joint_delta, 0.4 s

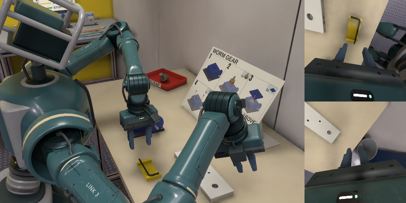R joints 95 80 -70 112 -93 90 -24, 454 -389 184, 44 1 -90, 74 -57 36, 22. L joints 116 0 -98 107 -67 76 12, 289 -80 98, 1 0 -100, -100 0 -1, 47. Torso joints 314. Base. Camera 29 -831 666, 33 82 -47, 92 -38 -2

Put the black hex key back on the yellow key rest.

L537644542593548556465503 B500500500
